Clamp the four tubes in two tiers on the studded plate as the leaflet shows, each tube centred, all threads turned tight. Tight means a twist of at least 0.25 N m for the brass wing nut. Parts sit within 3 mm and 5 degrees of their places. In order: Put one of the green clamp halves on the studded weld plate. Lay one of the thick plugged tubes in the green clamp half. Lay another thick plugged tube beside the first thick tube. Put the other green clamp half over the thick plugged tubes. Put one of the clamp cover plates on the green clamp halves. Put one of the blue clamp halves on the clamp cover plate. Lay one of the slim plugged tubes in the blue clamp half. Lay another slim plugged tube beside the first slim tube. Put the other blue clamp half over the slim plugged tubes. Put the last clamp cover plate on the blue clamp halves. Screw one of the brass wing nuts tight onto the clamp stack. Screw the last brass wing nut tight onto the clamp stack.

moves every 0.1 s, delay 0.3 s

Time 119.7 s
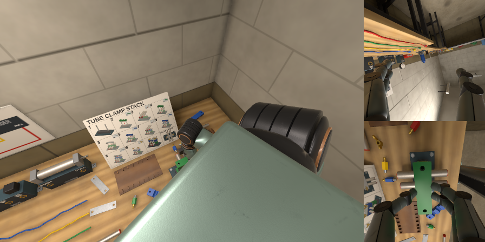C555 R509672317501600498545498411026t500477644i512520646m488520646e574623275 L370674182405529490500470405126t500575645i512426647m488426647e470612139 E453554

R500525500
R500518500
R500512500
R500506500
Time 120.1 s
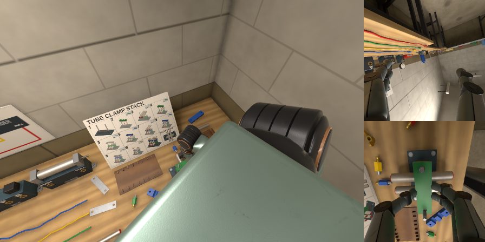C555 R509682317501600499546498411026t500477644i512520646m488520646e572624271 L370674182405529490500470405126t500575645i512426647m488426647e471612139 E453554

hold
hold
hold
R501498502499500503500
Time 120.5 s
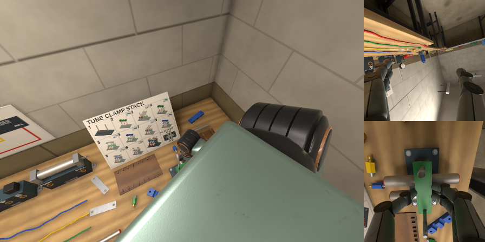C555 R509687317501600499546498411026t500477644i512520646m488520646e571625269 L370674182405529490500470405126t500575645i512426647m488426647e471612139 E453554

R502496502498500506500
R502497502498500505500
R501498500
hold
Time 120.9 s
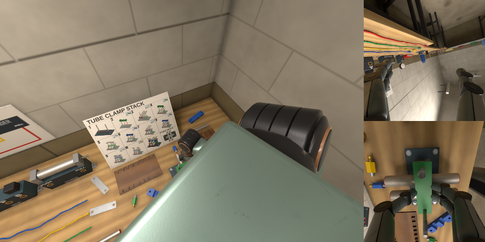C555 R509687317498600498546499411026t500477644i512520646m488520646e572624270 L370674182405529490500470405126t500575645i512426647m488426647e471612140 E453554

hold
hold
R501502500
R501504500
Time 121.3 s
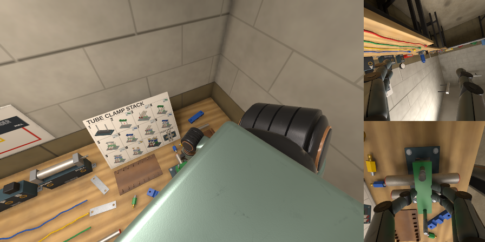C555 R509687317495600496546499411026t500477644i512520646m488520646e576623273 L370674182405529490500470405126t500575645i512426647m488426647e470612139 E453554

hold
R500499500
hold
hold
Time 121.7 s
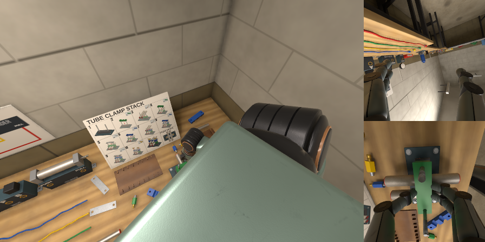C555 R509687317495600496546499411026t500477644i512520646m488520646e576623273 L370674182405529490500470405126t500575645i512426647m488426647e471612139 E453554

hold
hold
hold
R501498500
R501497500500500499500
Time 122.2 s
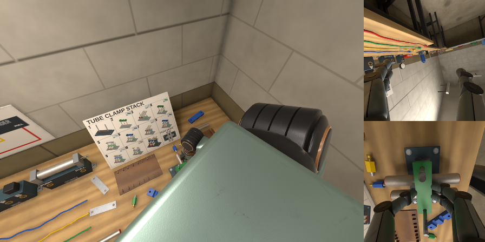C555 R509687317495600496546499411026t500477644i512520646m488520646e576623273 L370674182405529490500470405126t500575645i512426647m488426647e470612139 E453554

hold
hold
hold
R501500500
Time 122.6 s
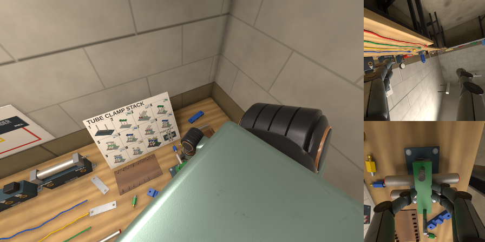C555 R509686317496600496546499411026t500477644i512520646m488520646e576623273 L370674182405529490500470405126t500575645i512426647m488426647e471612139 E453554

R501503500
R501505500
hold
R500499500
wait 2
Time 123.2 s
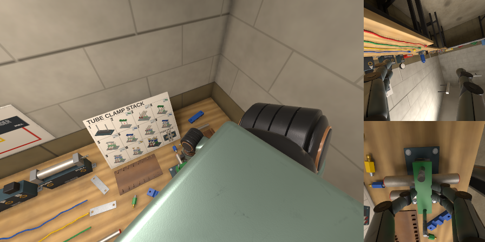C555 R509687317496600496546499411026t500477644i512520646m488520646e575623272 L370674182405529490500470405126t500575645i512426647m488426647e471612139 E453554

R501500500
hold
hold
R500498501501499500500
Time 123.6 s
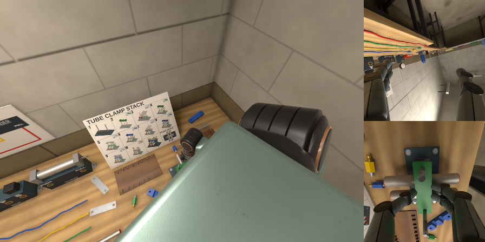C555 R509687317496600496546498411026t500477644i512520646m488520646e575623272 L370674182405529490500470405126t500575645i512426647m488426647e471612139 E453554

R500496501
hold
hold
hold
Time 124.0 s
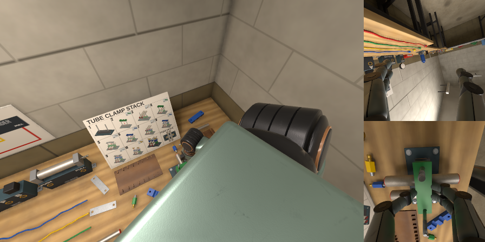C555 R509687317496600497547499412026t500477644i512520646m488520646e575623272 L370674182405529490500470405126t500575645i512426647m488426647e471612139 E453554

R500500500
R500502500
R500504500
R500503500
hold
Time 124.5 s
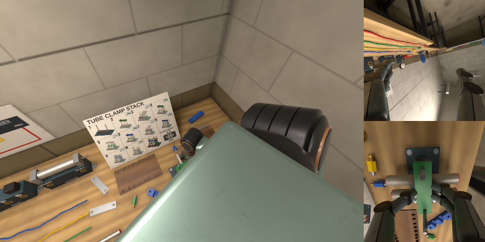C555 R509686317496600497547499412026t500477644i512520646m488520646e575623272 L370674182405529490500470405126t500575645i512426647m488426647e471612139 E453554

R500500500
hold
hold
Rt500521492i500482494m500481493
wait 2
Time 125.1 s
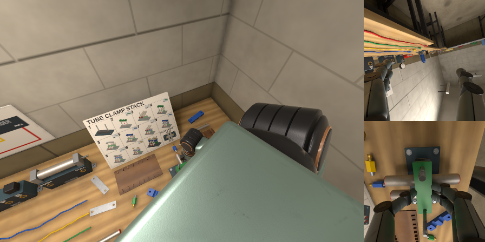C555 R509687317496600497547499412026t500477644i512520646m488520646e575623272 L370674182405529490500470405126t500575645i512426647m488426647e470612139 E453554

Rt500511497i500491497m500490497
Rt500501500i500500501m500500501
Rt500499500i500502500m500502500
Rt500498500i500503500m500503500
Rt500497499i500504499m500504499
Rt500495500i500507500m500507500
Rt500495500i500508501
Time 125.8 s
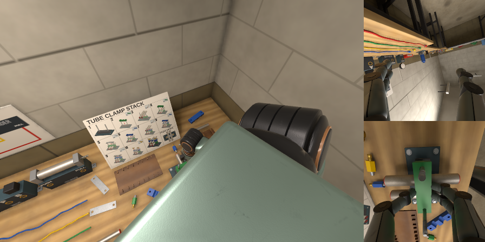C555 R509687317496600497547499412029t500475645i512521647m488521647e575623272 L370674182405529490500470405126t500575645i512426647m488426647e470612139 E453554

Rt500498501i500508501
R501499500i500507501
Ri500506501
R500499500
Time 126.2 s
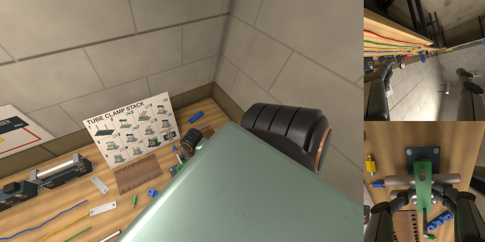C555 R509687317496600497547499412039t500470645i512526646m488527647e575623272 L370674182405529490500470405126t500575645i512426647m488426647e470612139 E453554

hold
Ri500501500
Ri500498500
Ri500497500
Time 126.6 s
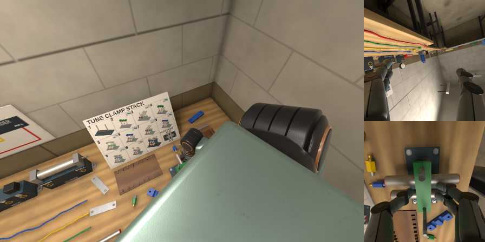C555 R509687317496600497547499412043t500470646i512532647m488529647e575623272 L370674182405529490500470405126t500575645i512426647m488426647e470612139 E453554

R500492500t500499500i500498500m500501500
R501479500
R500471505496501502500
R497471513489504504500m500501500
R496477521481506505500
R496488527475508506500
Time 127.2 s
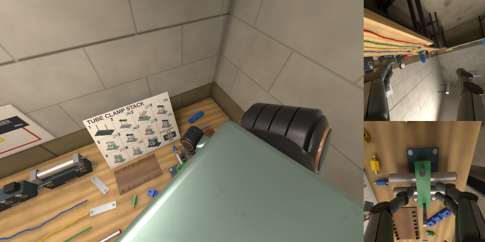C555 R509682317496600497547499412043t500470646i512531647m488529647e576622273 L370674182405529490500470405126t500575645i512426647m488426647e471612139 E453554

R494497532472509507500
R493502533470510506500
R492503531470509506500
R493512525475507505500
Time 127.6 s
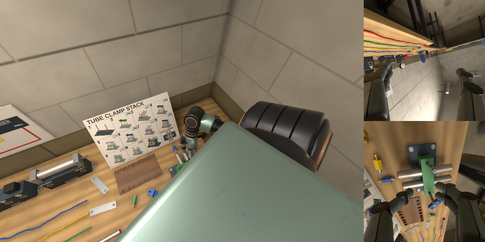C555 R507674325487595471540478411044t500469646i512531647m488530647e583615299 L369673182405529490500470405126t500575645i512426647m488426647e470612139 E453554

R495526519480506504500
R497533510487504502500
R499532503
R501522499
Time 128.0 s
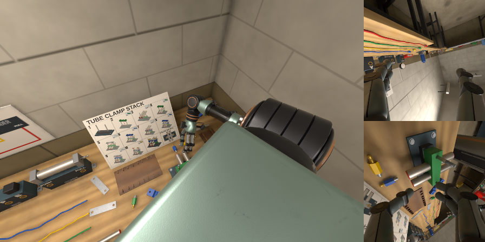C555 R504678336475576440533448421044t500469646i512531647m488530647e572615313 L370673182405529490500470405126t500575645i512426647m488426647e471612139 E453554

R502511498
hold
hold
R501499500500500500500
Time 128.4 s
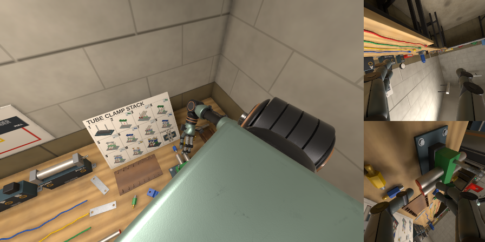C555 R504689338473570434531442425044t500469646i512531647m488530647e560620314 L370674181405529490500470405126t500575645i512426647m488426647e471612139 E453554

R501499499
R501499497
R503499494
R504499493
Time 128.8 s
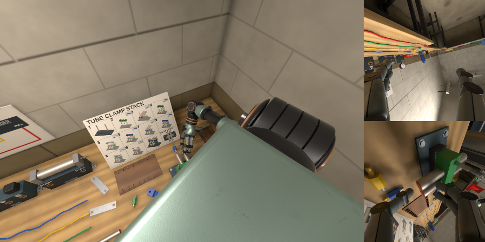C555 R504689338473571435531442425044t500469646i512531647m488530647e560620314 L370674182405529490500470405126t500575645i512426647m488426647e470612139 E453554

R504499493
R503499494
R502499495
R502500495
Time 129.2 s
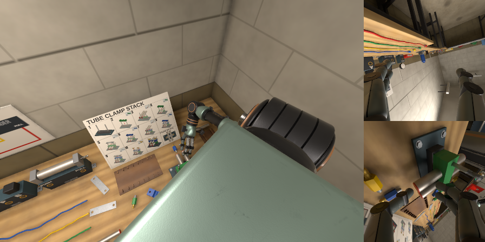C555 R505689336473571435531442425044t500469646i512531647m488530647e562620313 L370674182405529490500470405126t500575645i512426647m488426647e471612139 E453554

hold
hold
hold
hold
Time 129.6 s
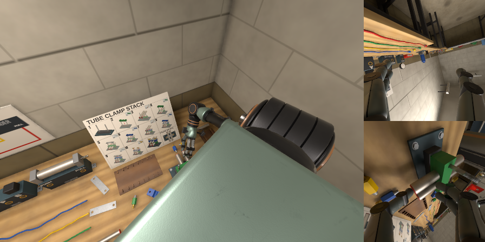C555 R506689334473571435531442425044t500469646i512531647m488530647e564620311 L370674182405529490500470405126t500575645i512426647m488426647e471612139 E453554

hold
R501499499
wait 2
R500499499
hold
R499498500
R496492506500499500500
R493484512
R494472511
R498464504
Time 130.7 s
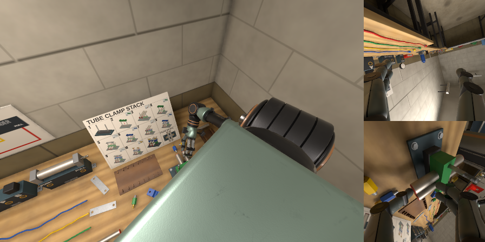C555 R505688334473571435531442425044t500469646i512531647m488530647e564620311 L370673182405529490500470405126t500575645i512426647m488426647e471612139 E453554

R501465499
R501472498
R501484499499500500500
hold
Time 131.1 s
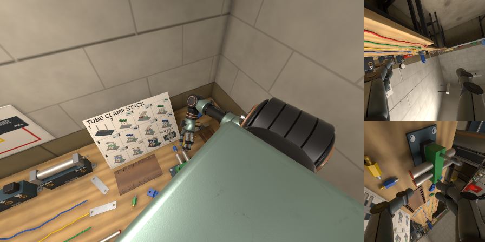C555 R504677338474571435532442425044t500469646i512531647m488530647e566617315 L370674181405529490500470405126t500575645i512426647m488426647e471612139 E453554

R500499500
hold
R500499499
Rt500494502i500506502m500506502
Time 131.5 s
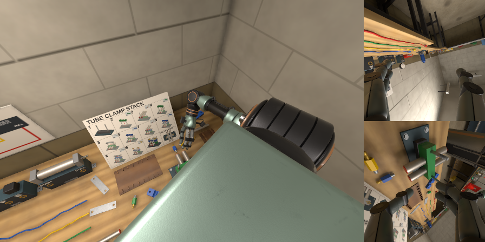C555 R504671338474571434532442425044t500469646i512531647m488530647e569614317 L370673182405529490500470405126t500575645i512426647m488426647e470612139 E453554

Rt500479504i500520503m500521503
Rt500466502i500532502m500533502
Rt500464498i500533499m500533499
Rt500474496i500524497m500524497
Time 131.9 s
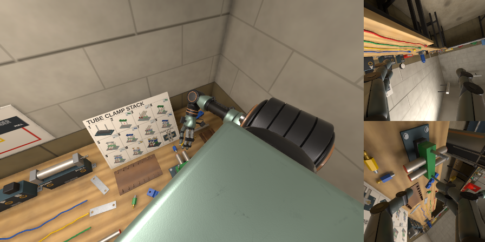C555 R504671338474570434532442425050t500466647i512533648m488533648e569614316 L370673182405529490500470405126t500575645i512426647m488426647e470612139 E453554

Ri500515497m500515497
Rt500494498m500508498
Ri500504499
R500499500500501499500t500504499i500497499m500497499
